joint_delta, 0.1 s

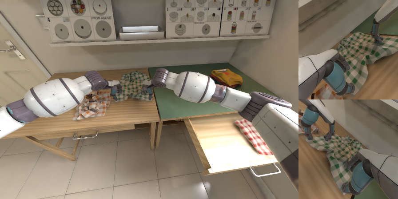R joints 93 42 -72 105 41 -64 47, 791 -85 803, 5 2 -100, 95 30 5, 54, tips 22 21 153, 30 95 155, 6 95 155. L joints 96 46 -75 101 47 -57 42, 820 142 803, 5 -2 -100, -95 31 -6, 53, tips 21 -21 153, 30 -95 155, 6 -95 155. Torso joints 372. Base. Head -9 46. Camera 234 -12 1323, 69 -10 -72, -15 -99 0

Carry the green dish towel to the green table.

R497499499497497504500499t500499501i500499500m500500500 L497499499496498503500501t500500500i500499500m500500499 B500500500 E499500
